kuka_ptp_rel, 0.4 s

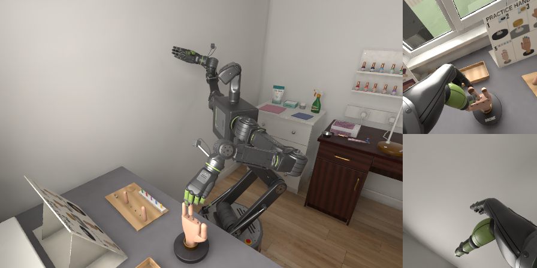R joints 28 112 51 137 -114 81 -19, 273 -279 673, 88 39 27, 37 -92 14, 96, tips 15 -12 123, 21 106 124, 4 106 125, -13 107 122, -28 104 102. L joints 103 102 -85 109 -107 71 -127, 400 543 234, 19 -17 -97, -76 -65 -4, 5, tips 16 -32 124, 16 -59 126, 6 -45 63, -10 -43 56, -22 -42 51. Torso joints 358. Base. Camera 536 1161 789, -25 -87 -42, -96 27 1

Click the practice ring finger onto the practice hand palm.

L: PTP_REL {A1 -0.12, A2 -0.24, A3 -0.09, A4 0.06, A5 -0.19, A6 -0.10, A7 0.37}
L: GRIP(0.0)
